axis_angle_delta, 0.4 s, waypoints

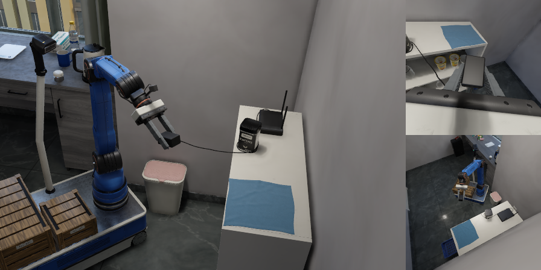R 241 -760 1179, 15 -82 -55, -97 -24 9, 49. Camera -439 -1791 2121, 51 63 -59, 80 -59 6

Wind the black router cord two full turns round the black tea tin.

position: 6.9 9.2 1.0; rotation: 0.32 0.04 0.95 6.9; gripper: 4.0
